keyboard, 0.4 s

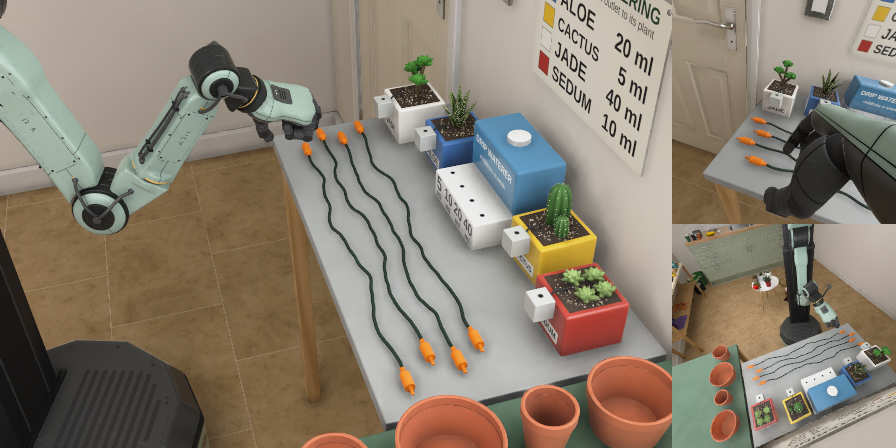R -131 814 1349, -8 91 41, 98 -1 21, 36, tips 20 18 147, 20 94 147, 8 52 87, -13 48 78. Camera 907, -3 61 79, 100 5 0

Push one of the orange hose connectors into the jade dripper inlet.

> d3 f23 w35 i3 q2 j2 z9
